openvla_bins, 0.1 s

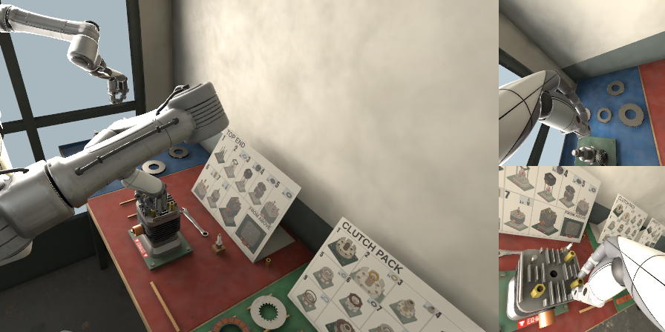R -284 128 1006, -11 81 57, 99 12 3, 8, tips 16 33 134, 17 68 136, 7 47 80, -11 44 71. L -481 -237 1261, -11 81 58, -40 49 -77, 0, tips 19 -44 122, 20 -57 124, 7 -47 74, -11 -45 65. Base. Camera 1757, 11 -81 -58

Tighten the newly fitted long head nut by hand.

128 129 128 133 95 106 20 128 128 128 128 128 128 128 128 128 128 128 128 128 128 128 128 128 128 0 128 128 128 128 128 128 128 128 128 128 128 128 128 128 128
